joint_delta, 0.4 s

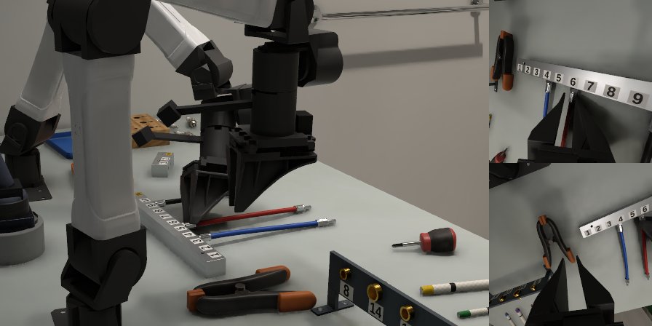R joints 19 -1 106 76 90 23, 267 -210 920, -2 0 -100, 8 100 0, 21. L joints 40 24 107 37 59 46, 267 -21 826, -19 -52 -83, -11 86 -51, 20. Camera -97 -1124 1278, 36 88 -30, 93 -37 2

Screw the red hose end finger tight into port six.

R500500500500500500501 L574687146891698580500
